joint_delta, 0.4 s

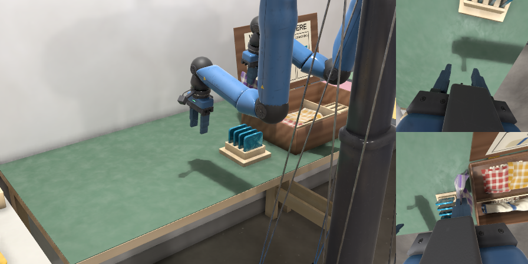R joints -23 8 111 -4 -111 21, 471 -66 1059, 17 0 -98, 0 -100 0, 2. L joints 4 -8 113 0 -100 -94, 405 236 967, 9 0 -100, -100 0 -9, 50. Torso joints 843. Base. Camera -874 1153 1678, 74 -53 -42, -58 -81 -1

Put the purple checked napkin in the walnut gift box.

R497502497498500502501 L504501498502501496500 B497420499
